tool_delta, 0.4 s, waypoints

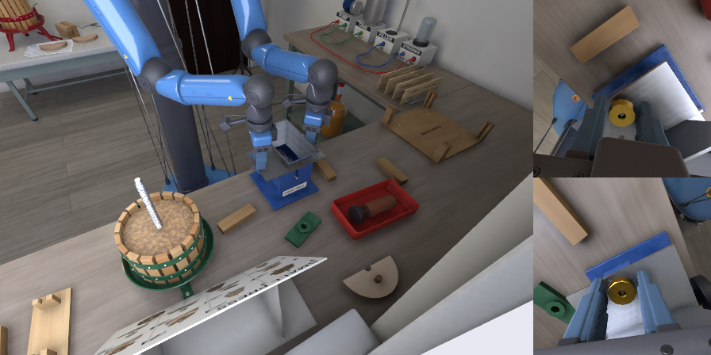R -9 564 588, 1 100 0, -21 0 98, 34. L 152 565 679, 0 100 0, -32 0 -95, 34. Base. Camera 718, 2 74 68, 100 -2 0

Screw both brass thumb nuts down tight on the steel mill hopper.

R500500500500500398500 L500500500500500397500 B500500500
